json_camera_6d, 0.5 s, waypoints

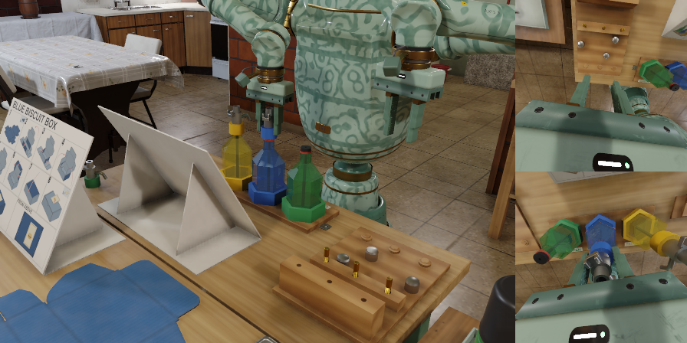R 29 -110 1155, -1 91 41, -79 -26 56, 40. L 262 -73 844, -2 91 41, -62 -34 70, 39. Base. Camera 590, 1 -91 -42
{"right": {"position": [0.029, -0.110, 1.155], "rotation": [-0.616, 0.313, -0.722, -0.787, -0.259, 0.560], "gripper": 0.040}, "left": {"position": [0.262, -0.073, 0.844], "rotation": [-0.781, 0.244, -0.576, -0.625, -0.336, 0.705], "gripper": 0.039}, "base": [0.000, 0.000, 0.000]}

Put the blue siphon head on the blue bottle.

{"right": {"position": [0.029, -0.104, 1.157], "rotation": [-0.616, 0.314, -0.722, -0.788, -0.259, 0.559], "gripper": 0.000}, "left": {"position": [0.262, -0.073, 0.844], "rotation": [-0.781, 0.244, -0.576, -0.625, -0.336, 0.705], "gripper": 0.039}, "base": [0.000, 0.000, 0.000]}
